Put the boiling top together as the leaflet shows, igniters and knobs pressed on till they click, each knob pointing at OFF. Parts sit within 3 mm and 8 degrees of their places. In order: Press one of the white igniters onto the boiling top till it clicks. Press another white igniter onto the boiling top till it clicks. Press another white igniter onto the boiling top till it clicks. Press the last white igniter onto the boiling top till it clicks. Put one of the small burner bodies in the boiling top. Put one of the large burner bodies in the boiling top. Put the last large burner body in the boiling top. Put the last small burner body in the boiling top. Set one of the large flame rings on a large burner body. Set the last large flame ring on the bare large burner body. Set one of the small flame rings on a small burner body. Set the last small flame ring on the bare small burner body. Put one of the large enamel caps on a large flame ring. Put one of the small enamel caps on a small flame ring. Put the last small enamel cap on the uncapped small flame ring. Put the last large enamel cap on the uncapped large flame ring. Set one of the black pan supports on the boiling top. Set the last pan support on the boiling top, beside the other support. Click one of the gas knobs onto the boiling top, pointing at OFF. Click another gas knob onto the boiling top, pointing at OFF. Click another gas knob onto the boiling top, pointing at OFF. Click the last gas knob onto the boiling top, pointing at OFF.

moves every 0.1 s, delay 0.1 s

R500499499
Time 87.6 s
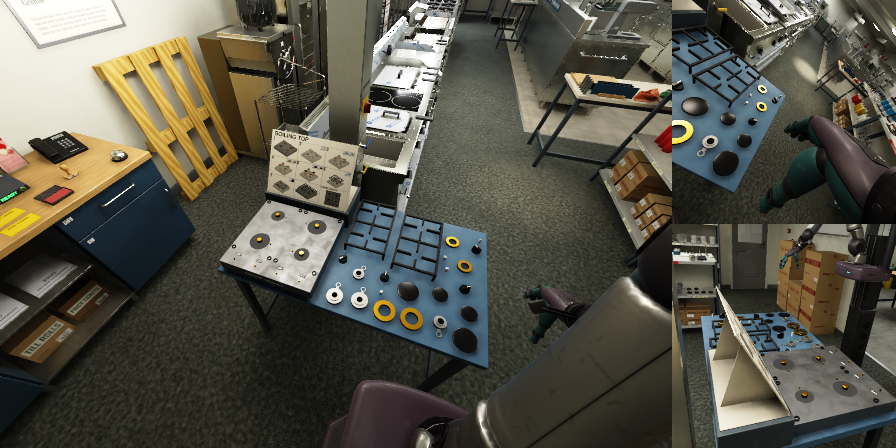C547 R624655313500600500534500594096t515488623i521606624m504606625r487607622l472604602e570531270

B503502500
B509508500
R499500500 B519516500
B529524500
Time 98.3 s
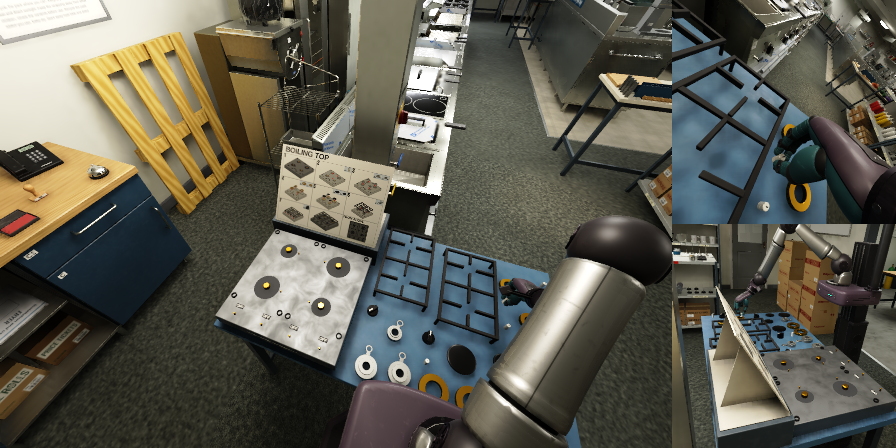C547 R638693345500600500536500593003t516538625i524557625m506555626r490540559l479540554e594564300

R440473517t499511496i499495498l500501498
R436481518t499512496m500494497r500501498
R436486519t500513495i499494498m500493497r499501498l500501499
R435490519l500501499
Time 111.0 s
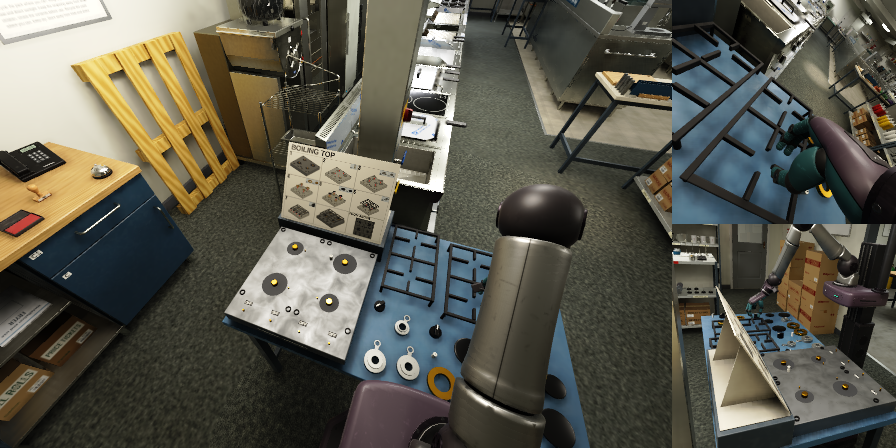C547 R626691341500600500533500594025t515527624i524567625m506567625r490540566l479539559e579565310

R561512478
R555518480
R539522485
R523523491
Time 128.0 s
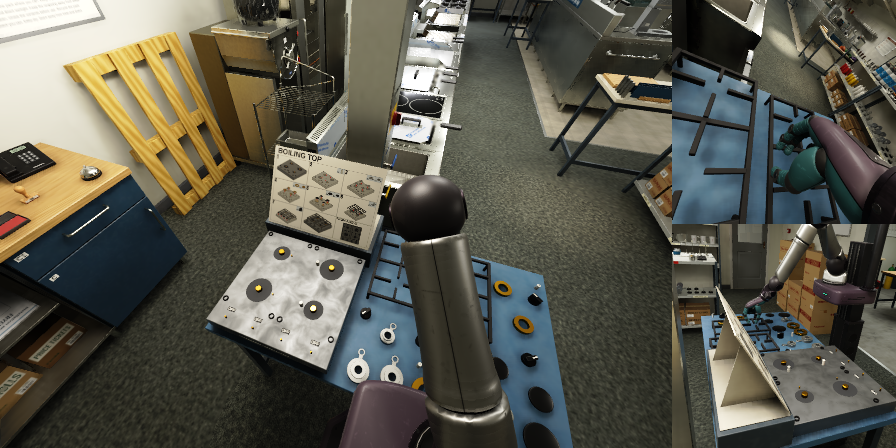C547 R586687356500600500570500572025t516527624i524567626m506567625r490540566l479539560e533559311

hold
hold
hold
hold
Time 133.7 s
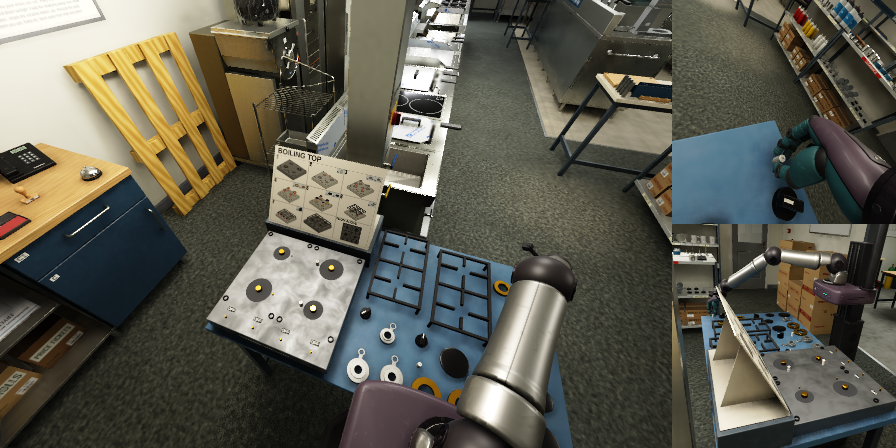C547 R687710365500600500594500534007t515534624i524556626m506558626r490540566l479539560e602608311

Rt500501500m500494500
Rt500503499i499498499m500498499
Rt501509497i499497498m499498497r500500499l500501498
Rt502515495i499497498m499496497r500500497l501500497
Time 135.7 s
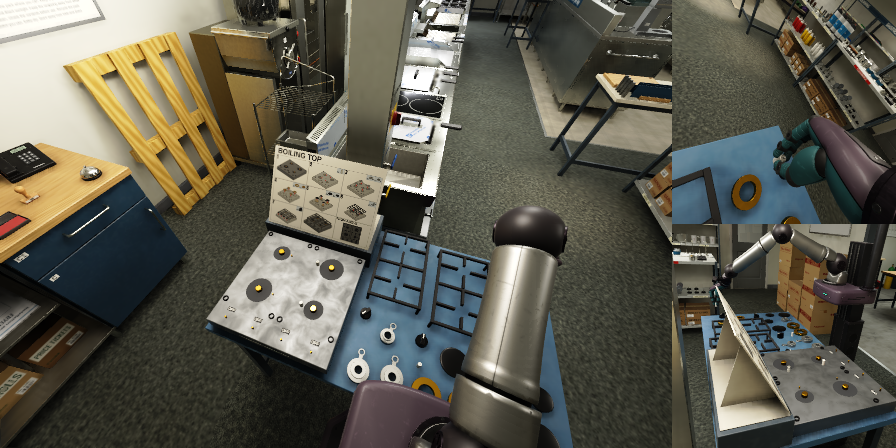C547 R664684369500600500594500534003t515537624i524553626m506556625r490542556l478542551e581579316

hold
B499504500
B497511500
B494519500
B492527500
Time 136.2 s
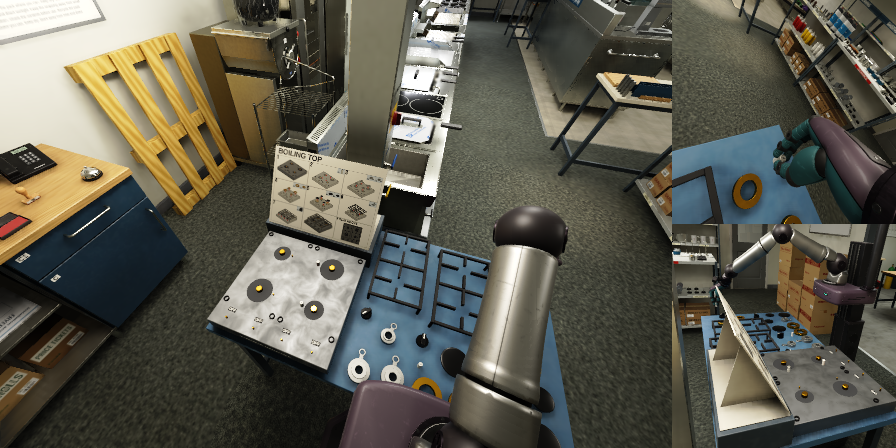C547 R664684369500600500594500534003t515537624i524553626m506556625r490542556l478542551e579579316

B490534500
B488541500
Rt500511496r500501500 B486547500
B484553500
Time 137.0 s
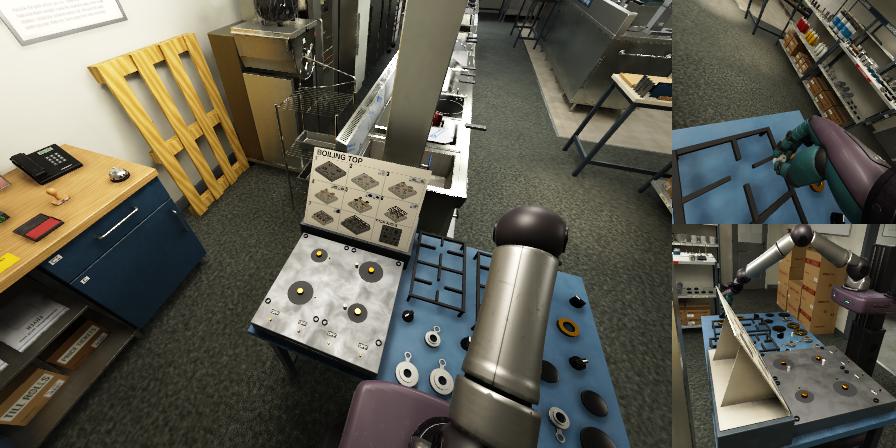C547 R664684369500600500594500534003t514537624i524553625m506556625r490543556l478542551e577579316

B479571500
B479572500
B478572499
B478571499
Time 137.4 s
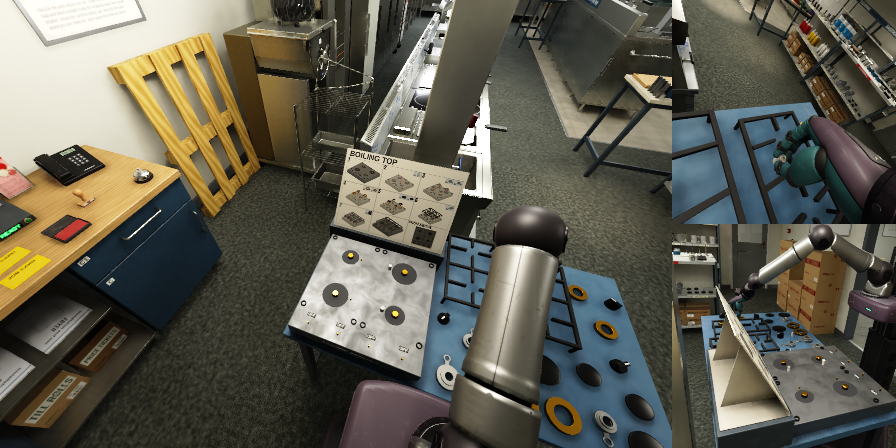C547 R664684369500600500594500534003t514537624i524553625m506556625r490543556l478542551e578579316

B479569500
B480567500
B481563500
B482559500
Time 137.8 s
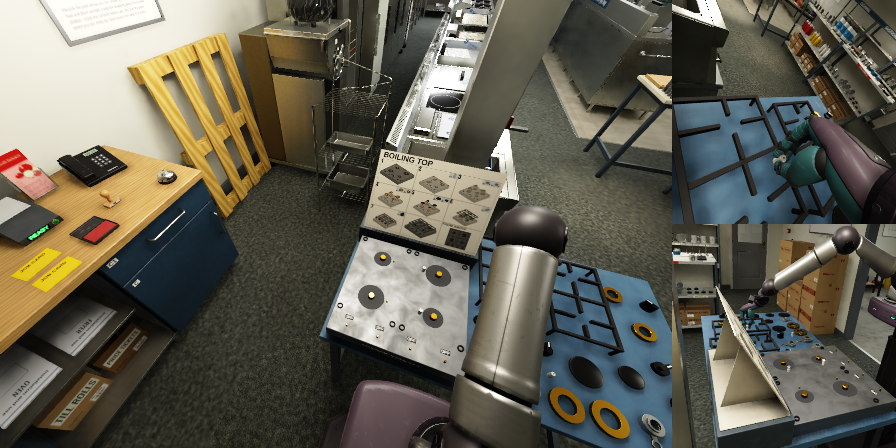C547 R664684369500600500594500534003t514537624i524553625m506556625r490543556l478542551e578579316

B484554500
B486549500
B488543500
B489535500
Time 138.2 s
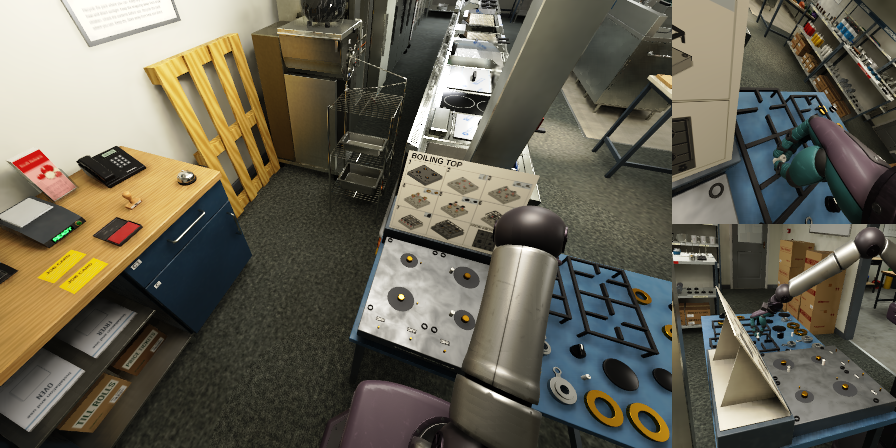C547 R665684369500600500594500534003t514537624i524553625m506556625r490543556l478542551e580579316

B491528500
B494520500
B496513500
hold
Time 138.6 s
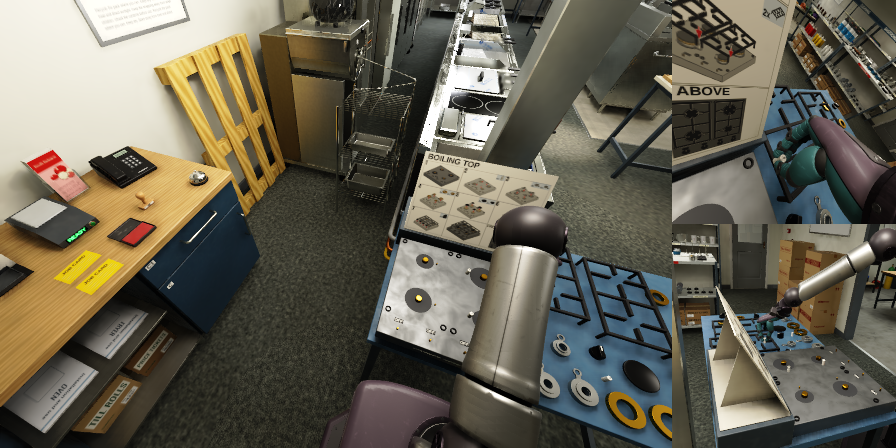C547 R665684369500600500594500534003t514537624i524553625m506556625r490543556l478542551e582579316

hold
hold
hold
hold
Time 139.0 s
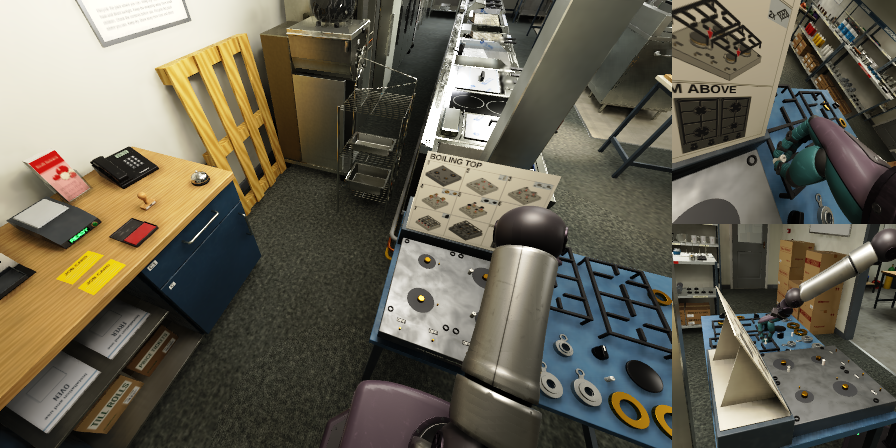C547 R664684369500600500594500534003t514537624i524553625m506556625r490543556l478542551e581579316

R498499499
R492499500
R482499502
R467499505
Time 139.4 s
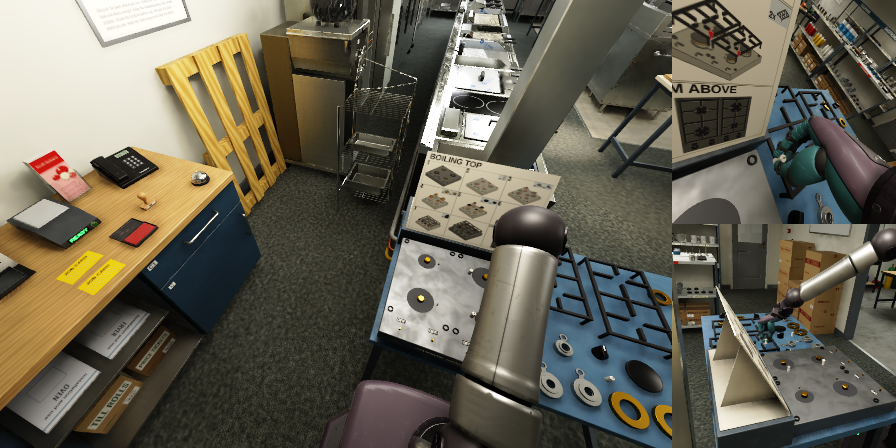C547 R662684369500600500594500534003t514537624i524553625m506556625r490543556l478542551e580578317

R454499507
R445499509t502510497
R440498510
R438499510
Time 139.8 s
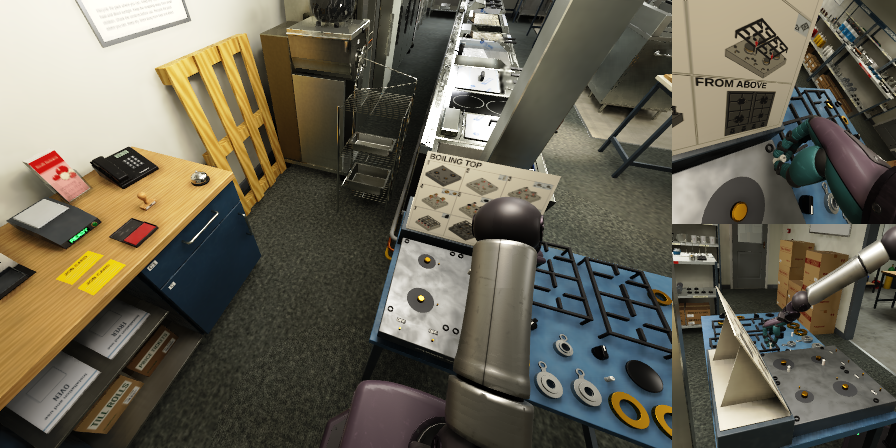C547 R648684372500600500594500534003t514537624i524553625m506556625r490543556l478542551e566575320

R437499510
R437500510
R437500510
R438501510
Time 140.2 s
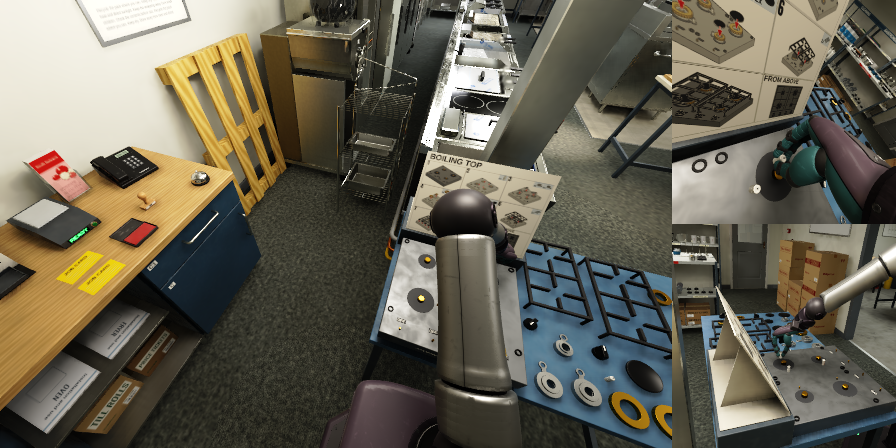C547 R627684375500600500594500534003t515537624i524553625m506556625r490543556l478542551e547574321

R439502510
R441505509
R445508508
R461513505
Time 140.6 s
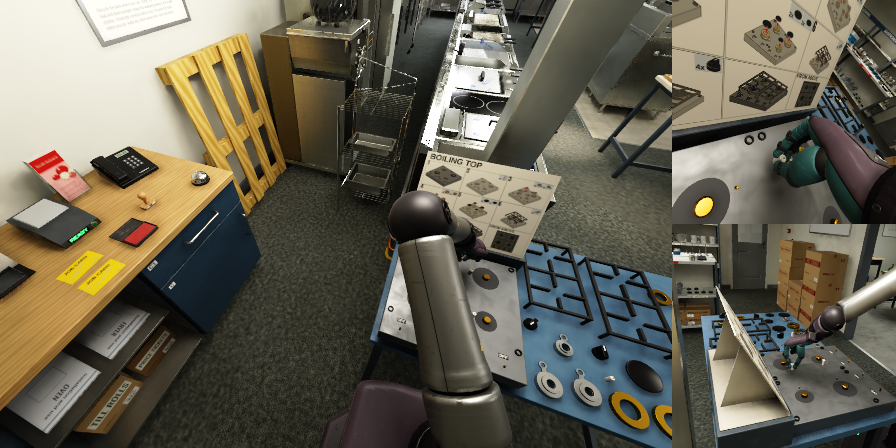C547 R606685379500600500594500534003t515537624i524553625m506556625r490543556l478542551e530576320

R477516503
R492513501
hold
hold
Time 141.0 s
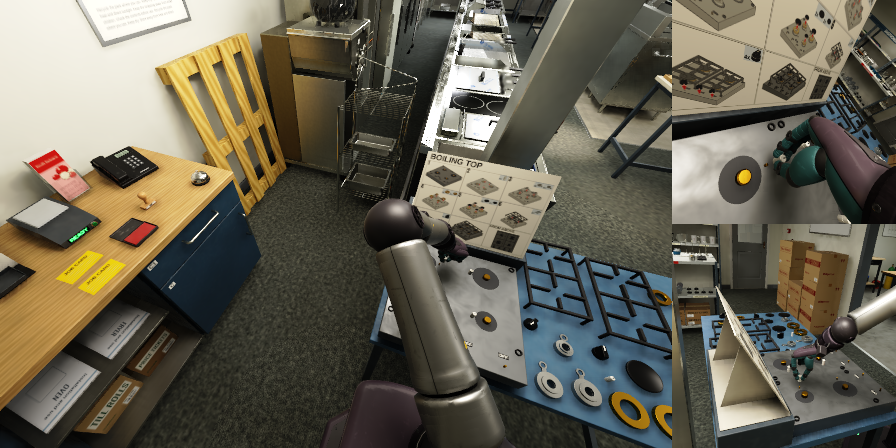C547 R598690380500600500594500534003t515537624i524553625m506556625r490543556l478542551e526580321

hold
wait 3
R502499498
hold
hold
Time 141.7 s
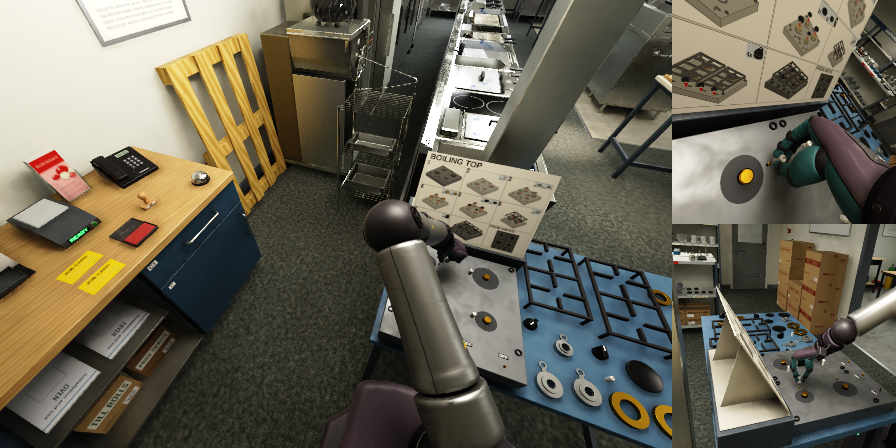C547 R599690380500600500594500534003t515537624i524553625m506556625r490543556l478542551e526580321

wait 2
R499501500
R497503501
R496505501
R496505501
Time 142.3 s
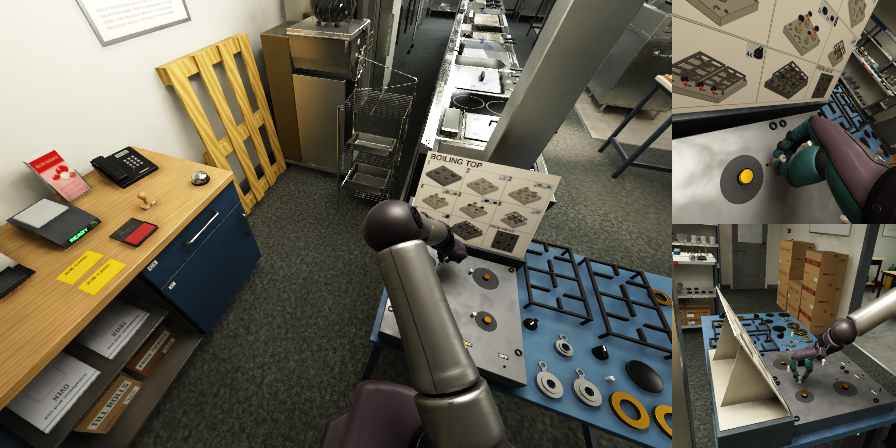C547 R598691380500600500594500534003t515537624i524553625m506556625r490543556l478542551e525581321

hold
hold
hold
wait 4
R500500498
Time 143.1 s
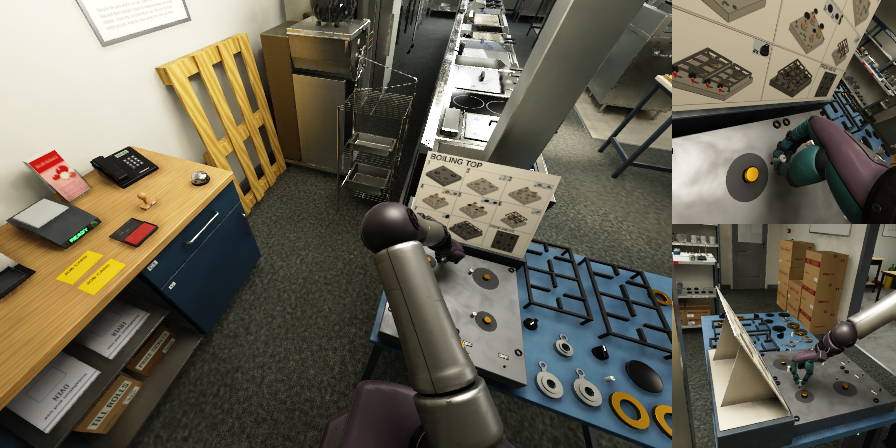C547 R597692381500600500594500534003t515537624i524553625m506556625r490543556l478542551e525582321

hold
R500502499
R500504499
R500506499
R500506499
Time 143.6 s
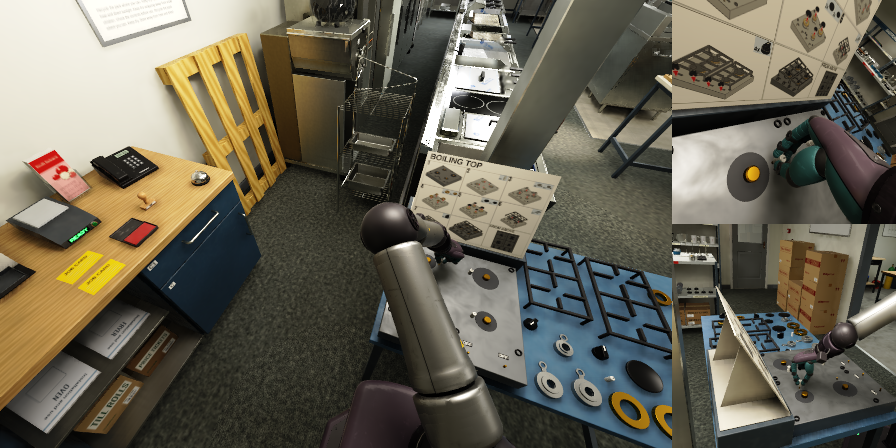C547 R597693381500600500594500534003t515537624i524553625m506556625r490543556l478542551e525583322

R500505499t500510497i499495498
hold
hold
hold
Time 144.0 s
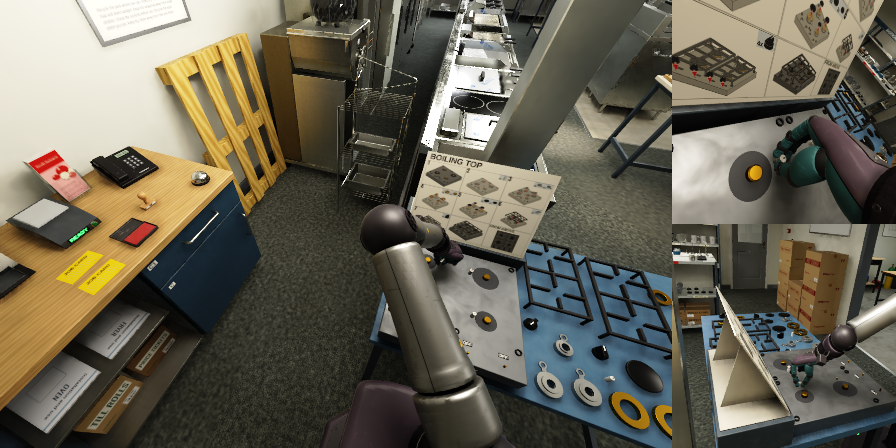C547 R597695381500600500594500534003t514537624i524552625m506556625r490543556l478542551e525584322

hold
R501501498t503518493i498491496m500491495l500500501
R501504498t504522490i497489495m499489494
R501507499t504523490i497489495m499488494
R501508499l501500500
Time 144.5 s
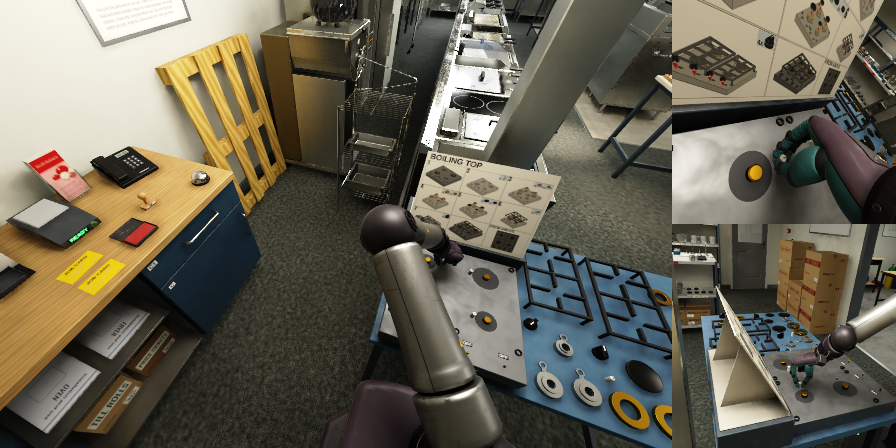C547 R597695381500600500594500534000t514538623i524551625m506556625r490543556l478542551e525585322

R501509499
R501509498
R500510498
hold
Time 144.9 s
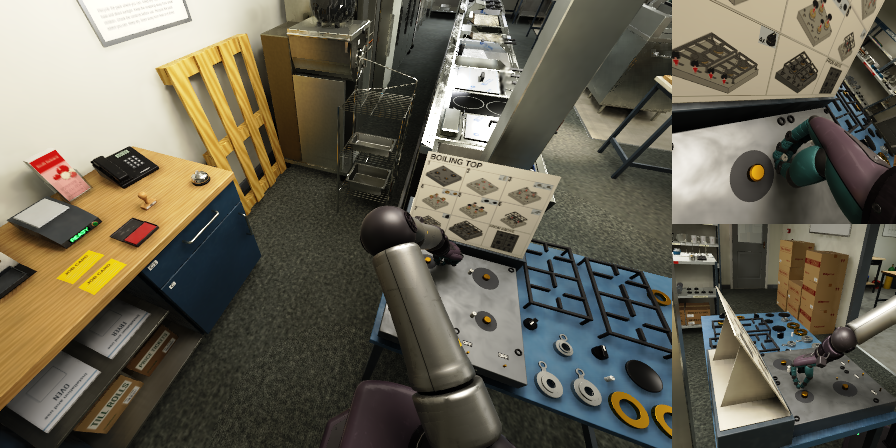C547 R597696382500600500594500534000t514539623i524549624m505556624r490543556l478542551e525586323

R500510498
R500511497
hold
hold
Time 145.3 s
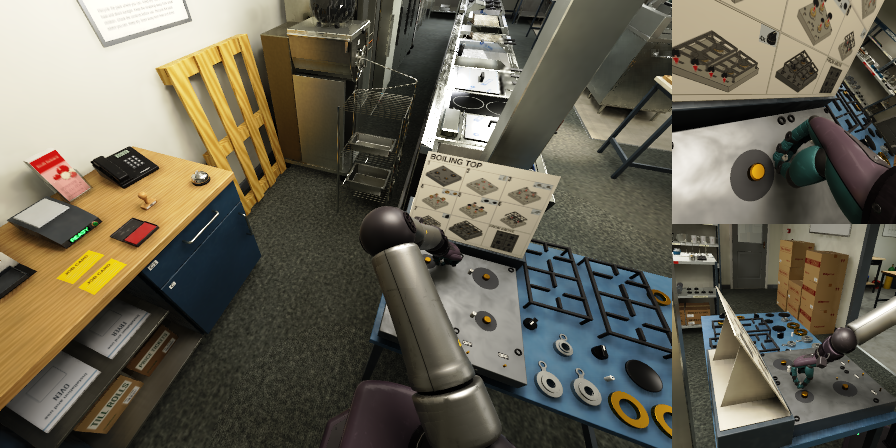C547 R597697381500600500594500534000t515539623i523545622m505556624r490543556l478542551e525586323

hold
R501499500t501510496i500500501m500493497
R501499499t500499500i501502501m500499500
Rt500497501i501504501m500502500
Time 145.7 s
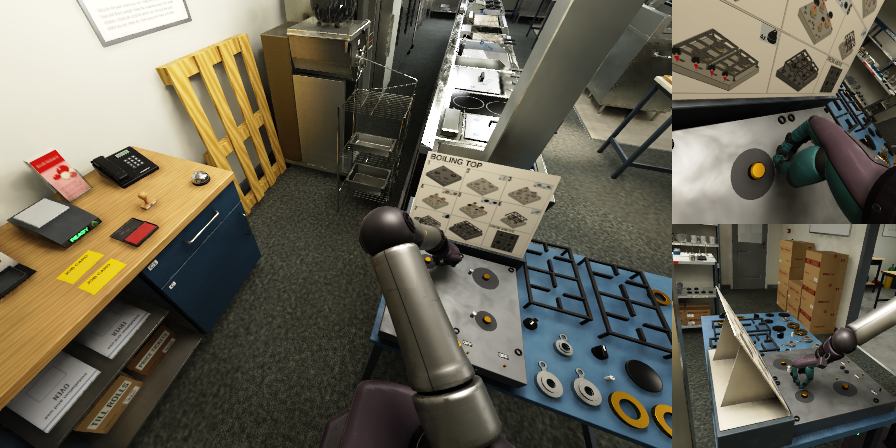C547 R597696381500600500594500534000t515539623i522543622m505556625r490543556l478542551e525585323

R502499498t500496500i502508501m500504499
R503491496t500490501i503519503m500510500r500499502l500499501
R508483493i503520504m501512501r500498504l500500503
R521477481i503524504r500499503l500499503
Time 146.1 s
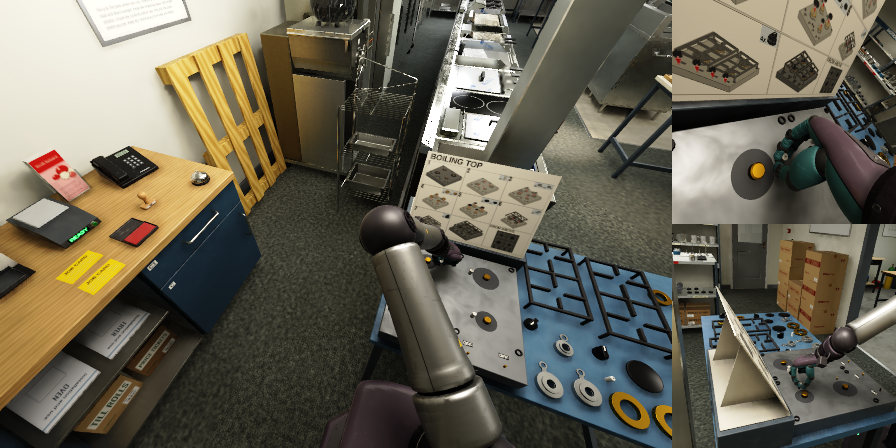C547 R597694380500600500594500534017t515530624i524558624m505566625r490542558l478541552e525583322

R535476469i499517501m501502500r500499506l501497504
R545481460i499505500m500498500l501498504
R550486456t500499500i499497500r500499505
R552491454m500499500r500500502l500500502
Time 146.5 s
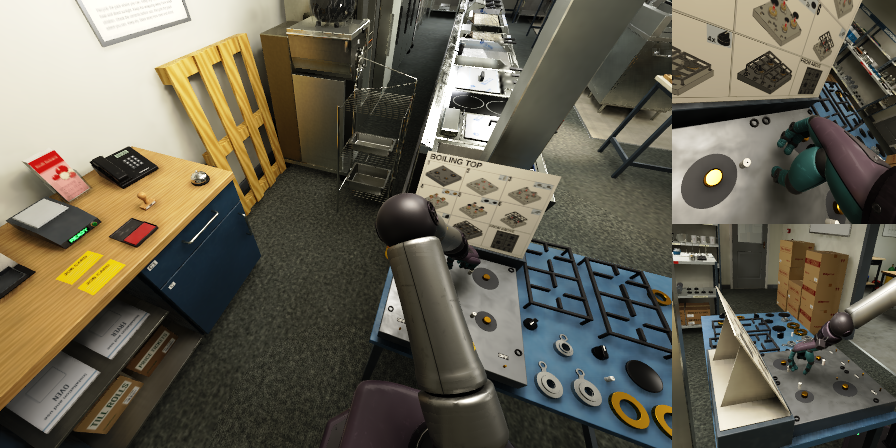C547 R610688369500600500594500534026t515527624i524570625m506567625r490540564l479539557e534574320

R553493453r500500502l500500502
R552495452
R553496452
R553497452
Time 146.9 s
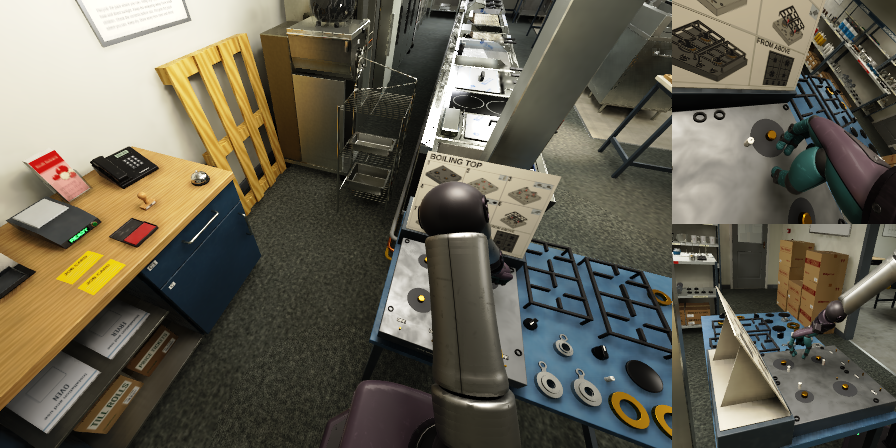C547 R628686354500600500594500534025t515527624i524567625m506567625r490540566l479539559e552567317

R553498453
R553499453
R553499453
R553499453
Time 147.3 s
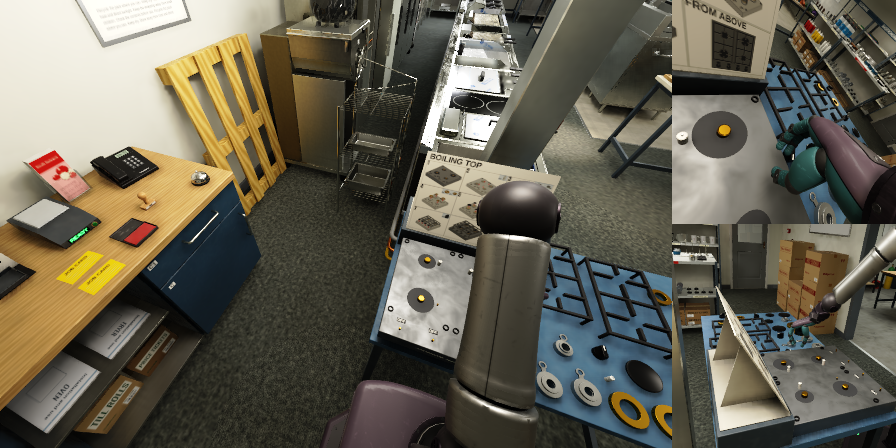C547 R646686338500600500594500534025t515527624i524567625m506567625r490540566l479539559e572562310

R553499452
R553500453
R553501453
R552502453
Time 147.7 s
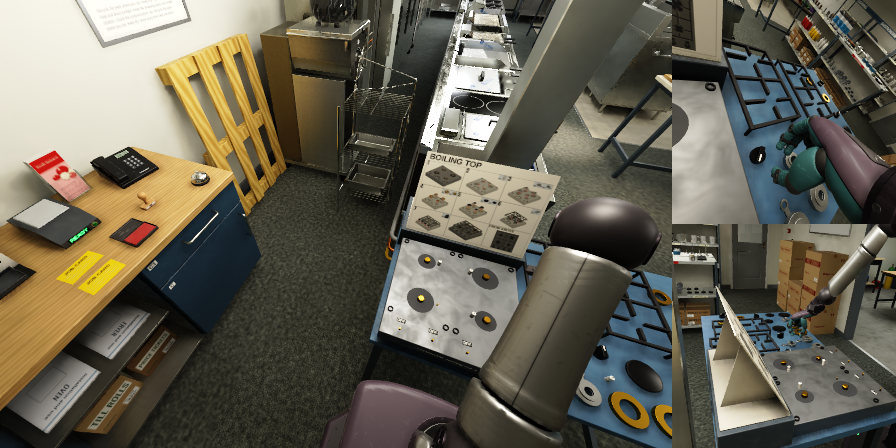C547 R663686323500600500594500534025t515527624i524567625m506567625r490540566l479539559e592561298

R552502453
R552504453
R552506453
R551510453
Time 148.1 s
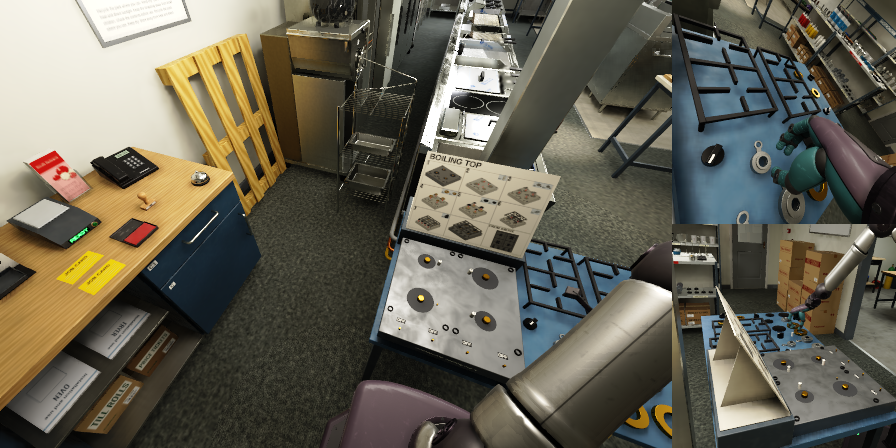C547 R681688308500600500594500534025t515527624i524567625m506567625r490540566l479539559e609563281

R550513454
R547520457
R541527462
R528530474
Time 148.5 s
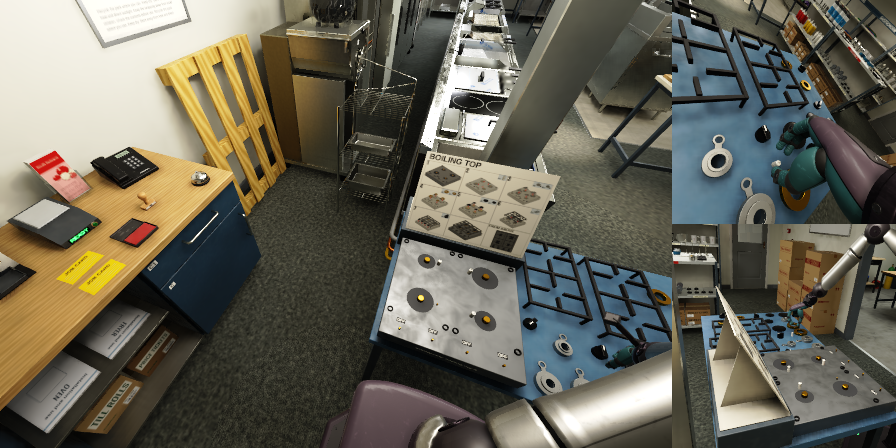C547 R698694293499600499594501534025t515527624i524567625m506567625r490540566l479539559e623572263

R514529486
R504519496
hold
hold
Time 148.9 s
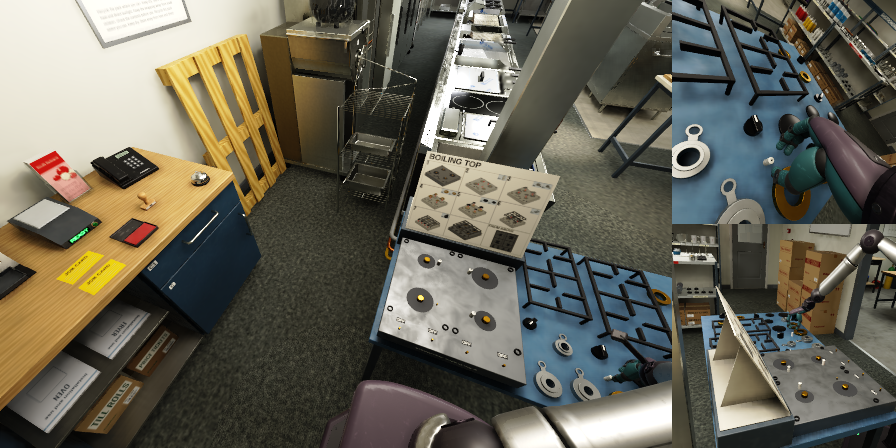C547 R702702290500600500594500534025t515527624i524567625m506567625r490540566l479539559e627580259

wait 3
R498499500
R497499500
hold
hold
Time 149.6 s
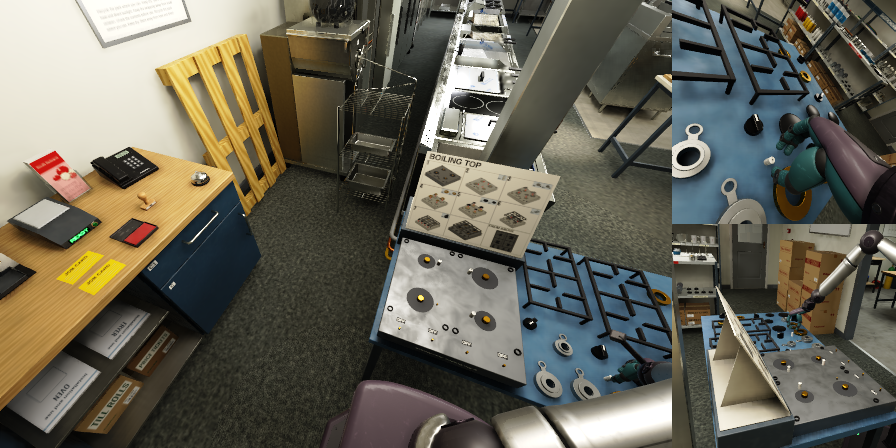C547 R701702290500600500594500534025t515527624i524567625m506567625r490540566l479539559e627579260

hold
R499503500
R499507501
R499514501
R499517501
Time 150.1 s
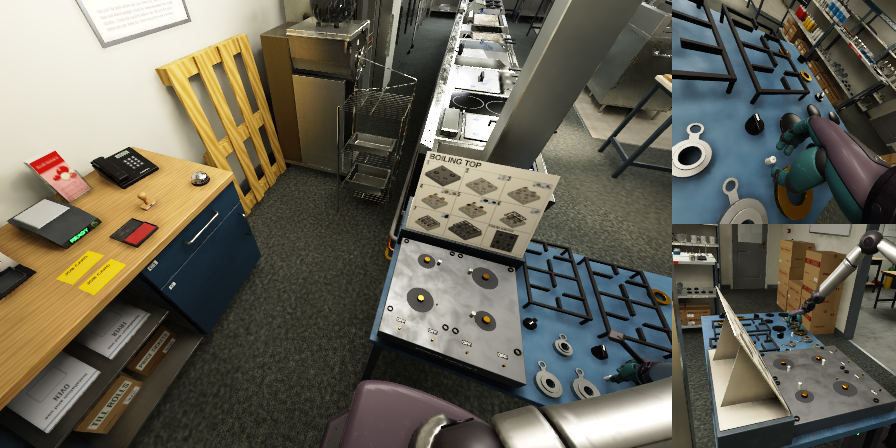C547 R701704291500600500594500534025t515527624i524567625m506567625r490540566l479539559e627581261

R500517501
R500514500
R499509500
hold
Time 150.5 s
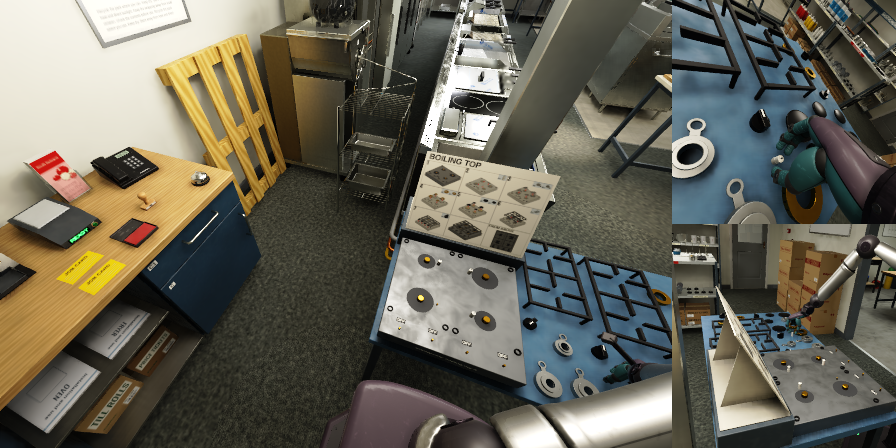C547 R702709291500600500594500534025t515527624i524567625m506567625r490540566l479539559e629586262

hold
hold
Rt500503500i500496500m500496500
hold
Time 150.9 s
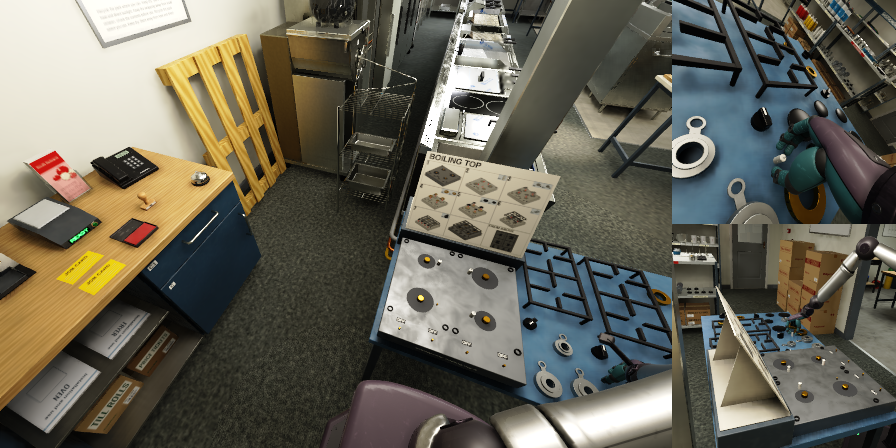C547 R702710291500600500594500534024t515528624i524566625m506566625r490540566l479539559e629586262

Rt500503500i500496500m500495500
Rt500503500i500496500m500495500
Rt500503500i500496500m500495500
Rt500503500i500496500m500495500
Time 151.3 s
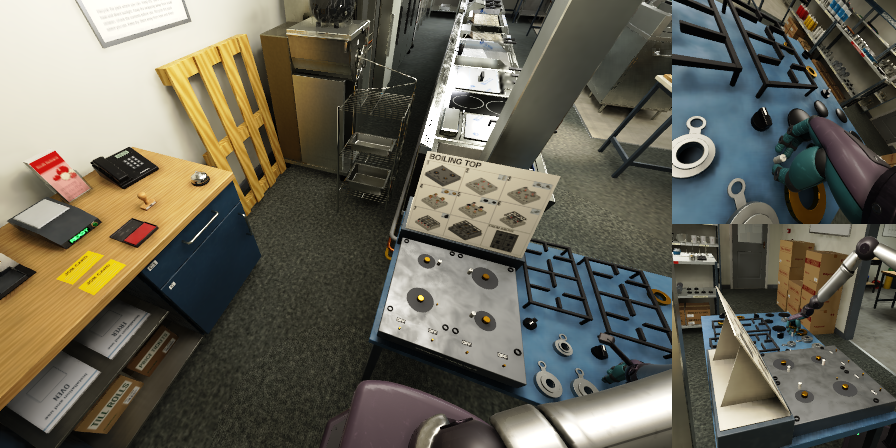C547 R702710291500600500594500534014t515532624i524561625m506560625r490540566l479539559e629586262

Rt500503500i500496500m500495500
Rt500503500i500496500m500495500
Rt500503500i500496500m500495500
Rt500499500i500496500m500500499
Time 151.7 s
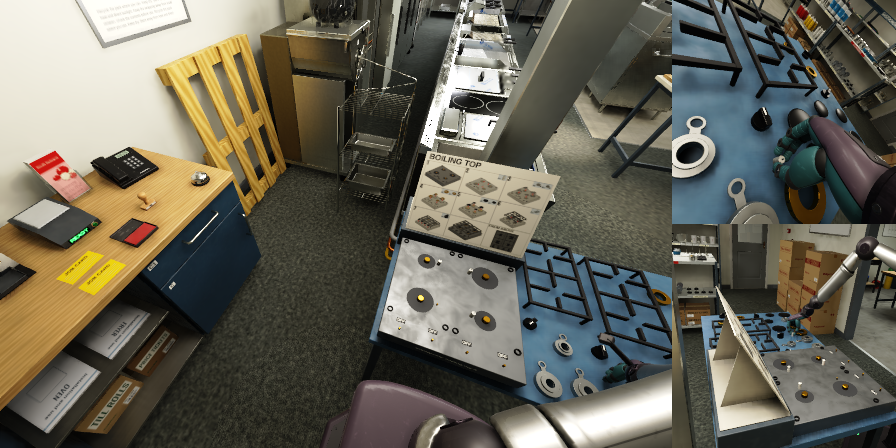C547 R702710291500600500594500534007t515534624i524556625m506555626r490540566l479539559e629586262

Ri500495500m500501499
Rt500501500i499498500m500498499
Rt500506499i499499499m500495499r500500499
Rt501509498r500500497l500500498
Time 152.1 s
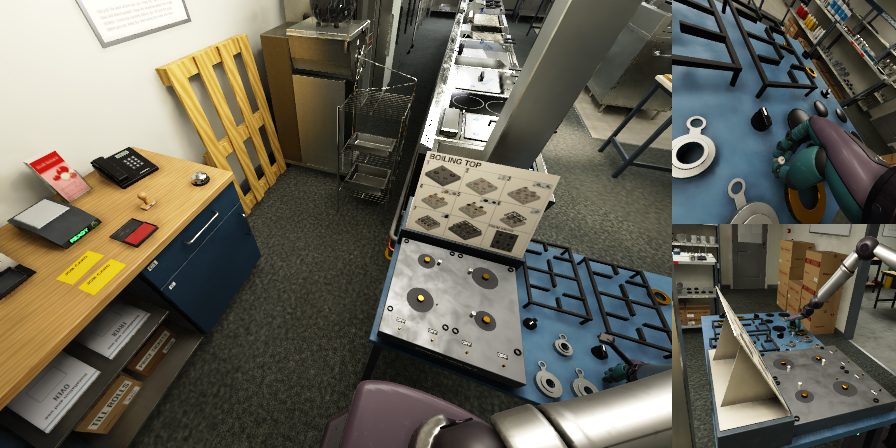C547 R702710291500600500594500534006t515533624i524553625m506554625r490540566l479539559e629586262

R499497499t501510497i499498498m500495498l501500497
R499489499i499497499r500500497
R496477500t500508498i499496499r500500497l501501497
R488463504t499507498r500500497
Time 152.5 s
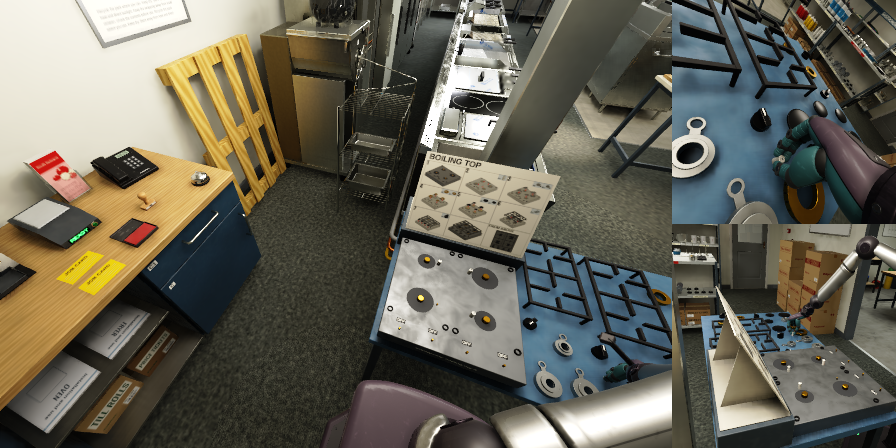C547 R701707291500600500594500534004t516535624i524554625m507554626r490540562l479539556e628584262

R476453510m499494497r500500497l500500498
R462452516r500500497l500500498
R450458522
R441468525t500510497i499496498r500501497l500501498
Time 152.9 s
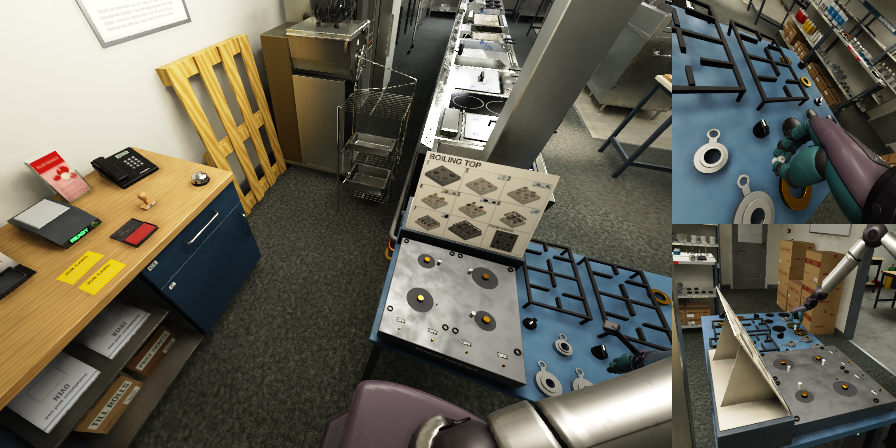C547 R691692296500600500594500534004t516535624i524554625m506554625r490540559l479540553e619568268

R437476527t500511497i499495498m500493497e452465548
R435482527t500511496e449473550
R434486527r499501499l500501499
R433490527t499511496m499493496
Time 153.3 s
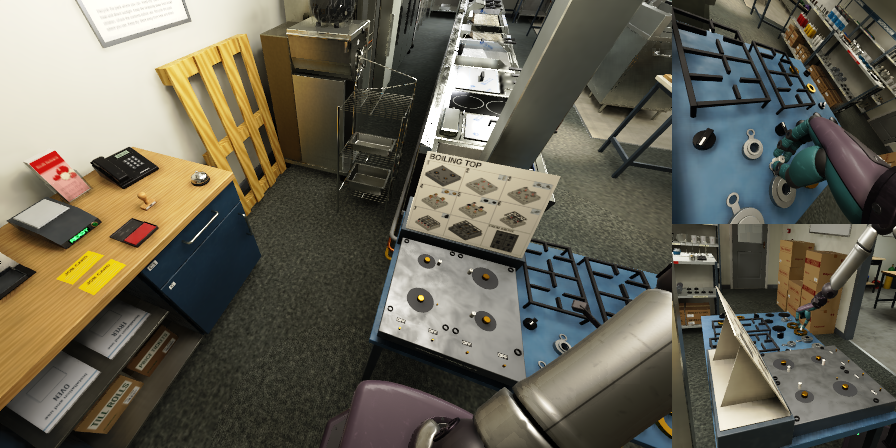C547 R670685305500600500594500534003t516536624i524554625m506554626r490541557l479541552e602557284

R433493528r499501499
R433496528500500500500
R433498528
R433499528
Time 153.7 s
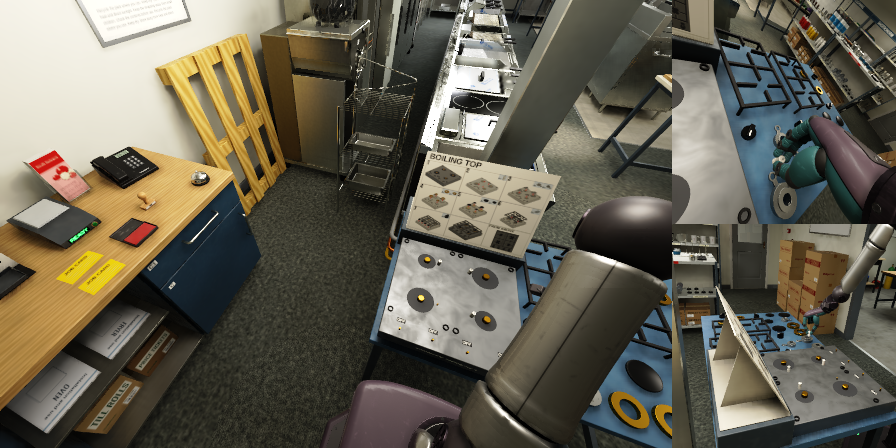C547 R647684314500600500594500534003t516536624i524553625m506553625r490542556l478541551e582554298

R434499529
R434500528
R434500528
R433501528
